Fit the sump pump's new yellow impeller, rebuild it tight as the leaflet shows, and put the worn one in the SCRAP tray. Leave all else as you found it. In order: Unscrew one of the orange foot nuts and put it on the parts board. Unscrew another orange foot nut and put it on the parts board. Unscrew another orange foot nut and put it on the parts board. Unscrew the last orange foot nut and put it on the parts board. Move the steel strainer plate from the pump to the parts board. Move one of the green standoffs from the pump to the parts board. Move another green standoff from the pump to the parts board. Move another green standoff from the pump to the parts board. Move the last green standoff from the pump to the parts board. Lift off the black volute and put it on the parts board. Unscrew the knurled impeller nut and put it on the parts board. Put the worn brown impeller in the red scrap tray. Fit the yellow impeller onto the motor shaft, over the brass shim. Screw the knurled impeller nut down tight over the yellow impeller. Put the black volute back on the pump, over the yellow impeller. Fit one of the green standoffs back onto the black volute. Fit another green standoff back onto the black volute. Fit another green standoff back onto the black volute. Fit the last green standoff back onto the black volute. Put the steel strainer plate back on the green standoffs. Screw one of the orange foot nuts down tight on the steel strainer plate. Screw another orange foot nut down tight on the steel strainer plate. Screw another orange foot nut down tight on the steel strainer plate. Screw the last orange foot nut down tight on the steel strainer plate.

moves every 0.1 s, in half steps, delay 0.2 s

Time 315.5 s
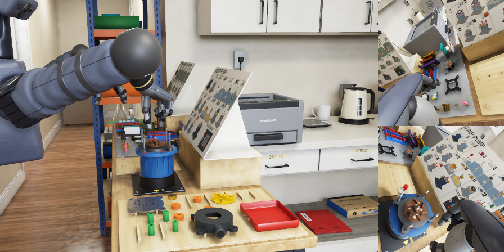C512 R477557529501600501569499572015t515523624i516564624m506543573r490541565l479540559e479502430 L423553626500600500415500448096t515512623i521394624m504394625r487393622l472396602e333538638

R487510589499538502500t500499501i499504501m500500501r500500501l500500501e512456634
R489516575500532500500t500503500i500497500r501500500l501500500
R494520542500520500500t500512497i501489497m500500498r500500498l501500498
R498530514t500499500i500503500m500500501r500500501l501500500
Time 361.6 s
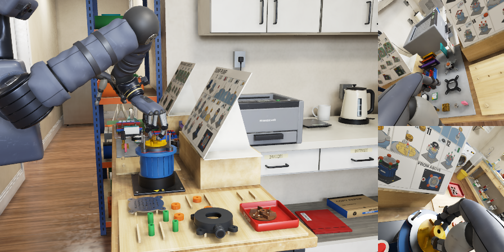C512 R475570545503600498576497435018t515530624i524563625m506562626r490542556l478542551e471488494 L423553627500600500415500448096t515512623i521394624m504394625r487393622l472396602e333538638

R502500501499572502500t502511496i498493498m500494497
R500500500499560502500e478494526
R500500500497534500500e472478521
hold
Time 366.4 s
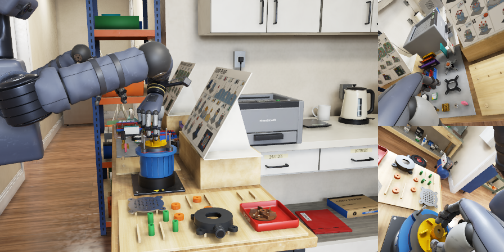C512 R475570546499600496477496403030t515524624i524569626m506569625r490540566l478539560e479508497 L423553627500600500415500448096t515512623i521394624m504394625r487393622l472396602e332538638

R500500500500508500500t500504500i500494500m500494500
R501500498500526500500t500504500i500498499m500494499
R501500498500548500500t500499500m500497499e506502487
R500500500500576500500t501504499i499496499r500500499
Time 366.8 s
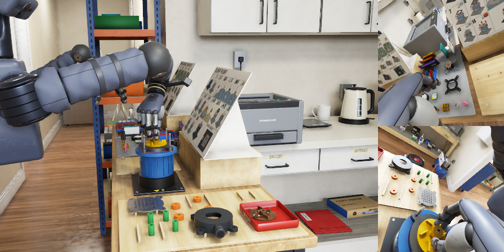C512 R475569545499600496467496406020t514528624i524563626m507563626r490540566l478539560e479508497 L423553627500600500415500448096t515512623i521394624m504394625r487393622l472396602e332538638

R500500500501600498500t502509498i499494499m499497498r500500497l501501498e522508456
R501502498503610500500
R501500498502612501500t502509498m500496499r500500497l501501497e527498418
R501500498502612501500t502510497i499494498r500500497e528504405
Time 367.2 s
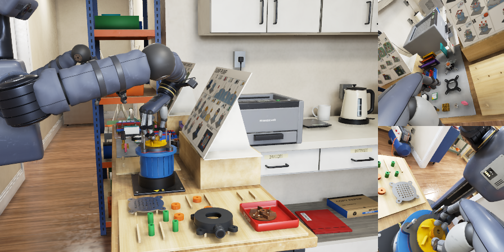C512 R475570546498600498414497448019t514529624i524562626m506563625r490540564l479539558e484510487 L423553627500600500415500448096t515512623i521394624m504394625r487393622l472396602e333538638

R501500498500612500500t502512497i499493498m500495498r500500497l500500498e528524387
R501500498502612501500i498493498r500500497l500500498
R500500497503612500500r500500497l500500498
R500500497501614498500l500501498e491472396
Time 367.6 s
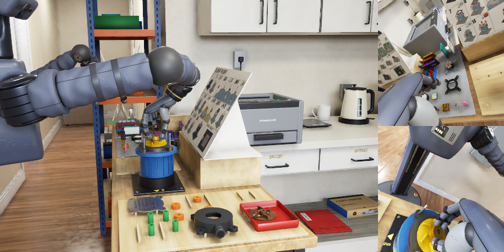C512 R475570546497600501409497541018t514529624i524562626m506562625r490540560l479540555e488512465 L423553627500600500415500448096t515512623i521394624m504394625r487393622l472396602e332538638

R498500499501610498500r500501497l500501498e480450412
R498500499503594500500
R498500499503580500500t503512497l500501498e469426469
R498500499501572498500
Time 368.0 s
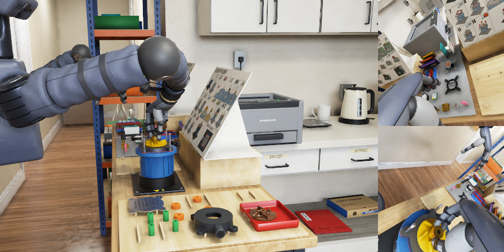C512 R475570545498600503456497590018t514529624i524562626m506562625r490541557l478541553e485503447 L423553627500600500415500448096t515512623i521394624m504394625r487393622l472396602e332538638

R497500500500556497500r500501499
R497500500501538498500
R500500500500530500500
R500500500500528500500r499502499e456436539
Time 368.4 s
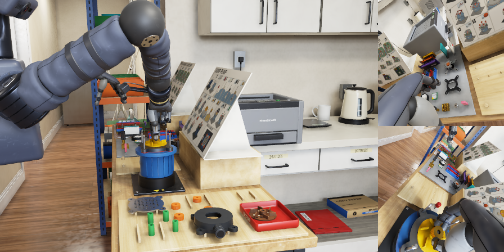C512 R475570545500600504498496600018t514529624i524562626m506562625r490542556l478542551e476484450 L423553627500600500415500448096t515512623i521394624m504394625r487393622l472396602e332538638

R498500499498530499500e468458528
R498500499498530499500e486482514
R498500499500530500500
R498502499499536502500e521526491
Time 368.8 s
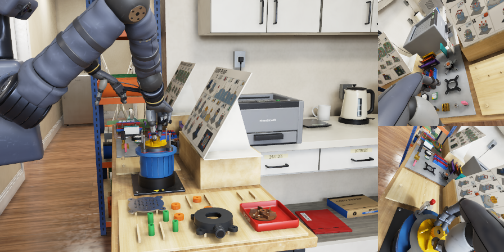C512 R475570545502600503519496598018t514529624i524562626m506562625r490543555l478542551e470475455 L423553627500600500415500448096t515512623i521394624m504394625r487393622l472396602e333538638

R497502500499556502500e544558485
R500500500502576501500e536550510
R500500500501592498500
R499500502500604497500e488484595
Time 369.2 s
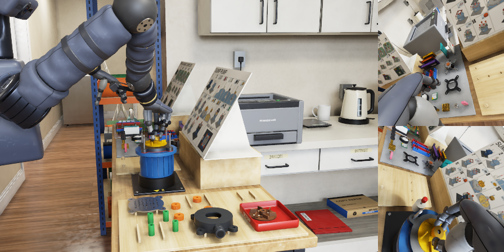C512 R475570545502600503557496582018t514529624i524562626m506562625r490543555l478542551e476483455 L423553627500600500415500448096t515512623i521394624m504394625r487393622l472396602e332538638

R497500503500610500500e474476614
R499500502500612500500
R500500503500614500500e487518605
R500500503500614500500e507554587
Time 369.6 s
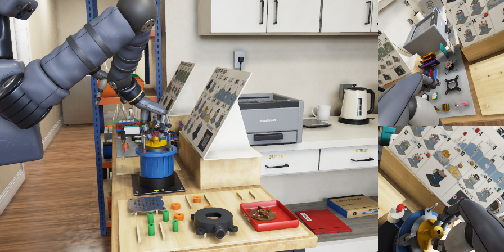C512 R475570545504600501599496516018t514529624i524562626m506562625r490543555l478542551e472479477 L423553627500600500415500448096t515512623i521394624m504394625r487393622l472396602e332538638

R500500500500614500500
R500502500499614502500e489530569
R499500502499604502500e483518557
R499500502499584502500
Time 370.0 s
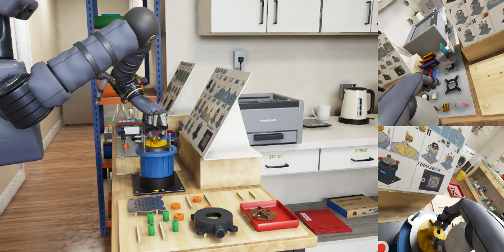C512 R475570545504600498576495436018t514529624i524562626m506562625r490543555l478542551e471488494 L423553627500600500415500448096t515512623i521394624m504394625r487393622l472396602e333538638

R500502500500572503500
R500500500502562501500e479492524
R500500500502536501500e472478521
hold
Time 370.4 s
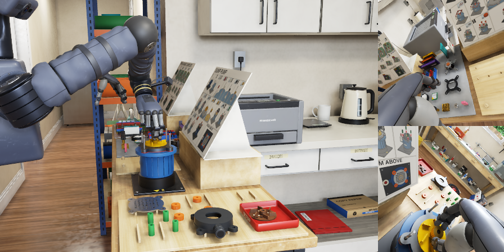C512 R475570545502600496530495405018t514529624i524562626m506562625r490543555l478542551e469490501 L423553627500600500415500448096t515512623i521394624m504394625r487393622l472396602e332538638

hold
hold
R500500500500498500500t501508498i499495499m500497499
R500500500500492500500t500502500i500499500m500499500
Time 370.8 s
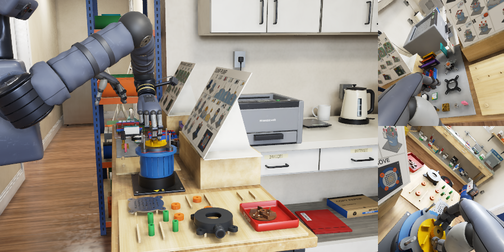C512 R475570545501600496525496403018t515529624i524562626m506562625r490543555l478542551e467488502 L423553627500600500415500448096t515512623i521394624m504394625r487393622l472396602e333538638

R500500500500474500500t500499500i500501500m500501500
R500500500500452500500t500498500i500502500m500502500
R500500500500424500500t500497500i500503500m500504500
R500500500500400500500t500496500i500505500m500505500
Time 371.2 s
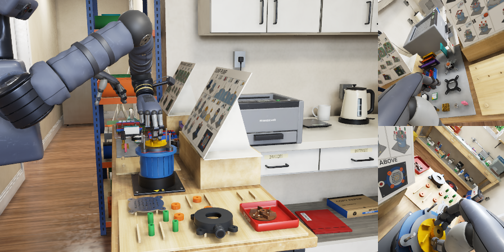C512 R475570546502600496544496410022t515527624i524564626m506564625r490543555l478542551e467487500 L423553627500600500415500448096t515512623i521394624m504394625r487393622l472396602e333538638

R498500499500390500500m500504500r500499502l500500503e539504436
R500500497500388500500t500499500i500503499r500498506l501498505e552518421
R503500497500388500500r500498504l500499503
R501500498500388500500r500498506l501498504
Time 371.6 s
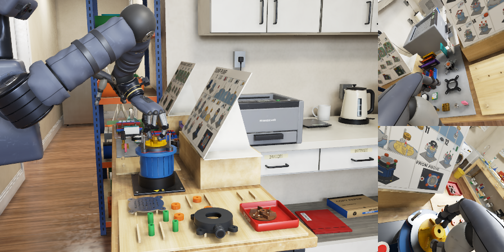C512 R475570546504600499595496469030t515524624i524569626m506569625r490542558l478541554e473486487 L423553627500600500415500448096t515512623i521394624m504394625r487393622l472396602e332538638

R498500499500388500500r500499505l501499504e528506390
R498500499500390500500l501499503
R501500498500394500500r500500502l500500502e519526385
R503500497502400501500
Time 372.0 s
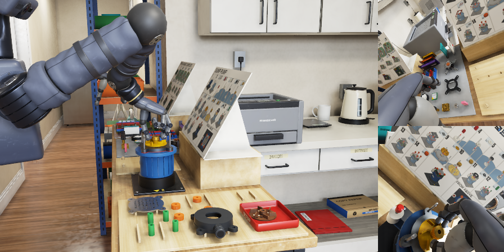C512 R474570546504600501586496552030t515524624i524570625m506569625r490540565l479539559e479488464 L423553627500600500415500448096t515512623i521394624m504394625r487393622l472396602e332538638

R504498498502416501500e504520424
R503500500502434501500
R502500501502442501500
R503500500500444500500
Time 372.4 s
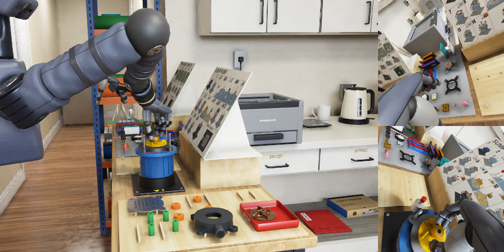C512 R475570545502600503537496593030t515524624i524570625m506569625r490540566l478539560e480492448 L423553627500600500415500448096t515512623i521394624m504394625r487393622l472396602e332538638

R504498501500444500500e517548477
R502500501502444501500e528584476
R503502500502442501500e529594485
R503500500500440500500e524588499
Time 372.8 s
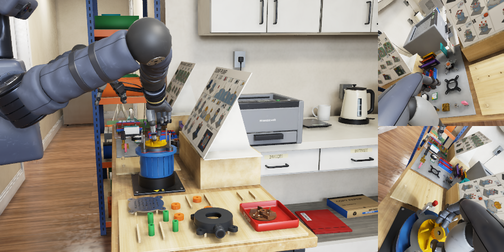C512 R475570546500600504495496600030t515524624i524570625m506569625r490540566l478539560e484502443 L423553627500600500415500448096t515512623i521394624m504394625r487393622l472396602e332538638

R500500500498428499500e523596522
R500502500498412499500e521592547
R503502500500400500500
R502500501500392500500
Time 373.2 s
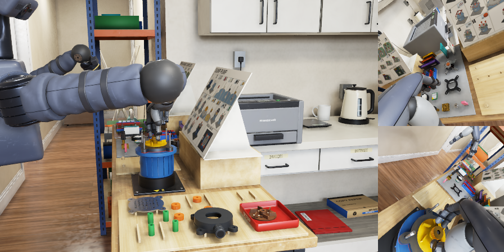C512 R475570545499600503443497582030t515524624i524570625m506569625r490540566l478539560e489523447 L423553627500600500415500448096t515512623i521394624m504394625r487393622l472396602e333538638

R499500502500388500500e505514609
R497500503498386499500e495494617
R499500502498386499500e487486617
R499500502497386497500e479486608
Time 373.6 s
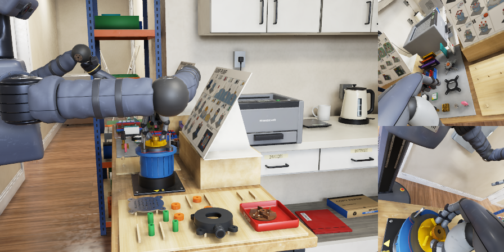C512 R475570545496600502401496513030t515524624i524570625m506569625r490540566l478539560e490527468 L423553627500600500415500448096t515512623i521394624m504394625r487393622l472396602e332537638

R500498503498386496500e471456599 Le503502500
R500500503498386496500e462416588
R502498501498388496500e459418573
R502496501498388496500e461430556
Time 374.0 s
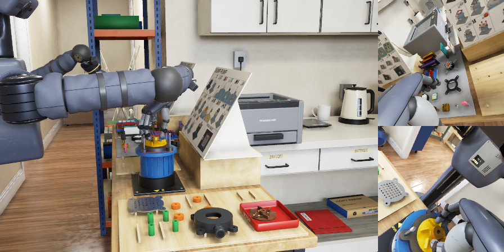C512 R475570546496600498426496433030t515524624i524570625m506569625r490540566l478539560e485518490 L423553627500600500415500448096t515512623i521394624m504394625r487393622l472396602e332538638

R501498498498412496500e470448535
R503498497498458496500
hold
hold
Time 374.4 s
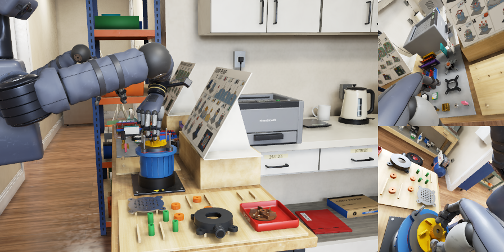C512 R474570546499600496477496403030t515524624i524570625m506569625r490540566l478539560e479508497 L423553627500600500415500448096t515512623i521394624m504394625r487393622l472396602e332538638

hold
Rt500505500i500496500m500495500
R502500501
R502500501500504500500t500505500i500496500m500495500
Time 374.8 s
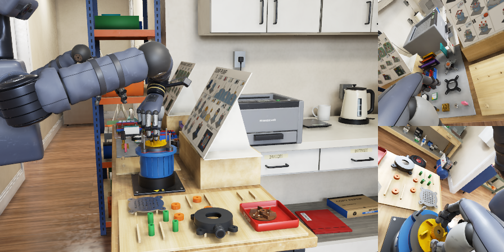C512 R475570545500600496477496403028t515525624i524569625m506568625r490540566l478539560e479508497 L423553627500600500415500448096t515512623i521394624m504394625r487393622l472396602e333538638

R500500500500508500500t500505500i500496500m500495500
R500500500500526500500t500499500i500496500m500499500
R501500498500548500500i500495500e508504488
R501500498503576500500t501506498i499499499m500497498
